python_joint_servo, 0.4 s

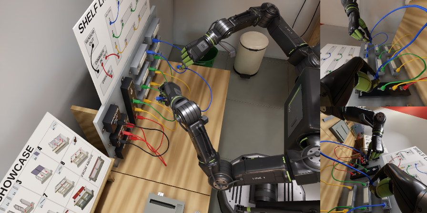R joints 109 50 -89 105 88 -36 -18, 560 -93 300, 64 14 -75, 22 91 36, 0, tips 16 38 124, 16 59 126, 7 45 62, -10 43 55, -22 42 51. L joints 62 13 -15 94 55 -84 -58, 608 78 278, 72 -13 -69, -5 97 -23, 0, tips 19 -36 124, 16 -57 125, 7 -45 63, -10 -43 56, -22 -42 51. Torso joints 348. Base. Camera 399 674 1066, 20 -56 -80, -96 -28 -5
right.servo_j([1.894, 0.873, -1.551, 1.834, 1.538, -0.625, -0.319])
right.gripper.move(0.000)
right.move_thumb(0.016, 0.038, 0.124)
right.move_index(0.016, 0.059, 0.126)
right.move_middle(0.007, 0.045, 0.062)
right.move_ring(-0.010, 0.043, 0.055)
right.move_little(-0.022, 0.042, 0.051)
left.servo_j([1.082, 0.219, -0.265, 1.641, 0.965, -1.466, -1.010])
left.gripper.move(0.000)
left.move_thumb(0.019, -0.036, 0.124)
left.move_index(0.016, -0.057, 0.125)
left.move_middle(0.007, -0.045, 0.063)
left.move_ring(-0.010, -0.043, 0.056)
left.move_little(-0.022, -0.042, 0.051)
torso.move(0.348)
base.move(0.000, 0.000, 0.000)

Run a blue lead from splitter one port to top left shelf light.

right.servo_j([1.737, 0.831, -1.477, 1.646, 1.747, -0.483, -0.706])
right.move_thumb(0.020, 0.067, 0.109)
right.move_index(0.022, 0.028, 0.110)
right.move_middle(0.007, 0.046, 0.062)
right.move_little(-0.021, 0.041, 0.051)
left.servo_j([1.237, 0.223, -0.349, 1.264, 1.108, -1.313, -1.213])
left.move_thumb(0.020, -0.065, 0.111)
left.move_index(0.022, -0.028, 0.110)
left.move_middle(0.006, -0.045, 0.063)
left.move_little(-0.021, -0.041, 0.052)
torso.move(0.346)
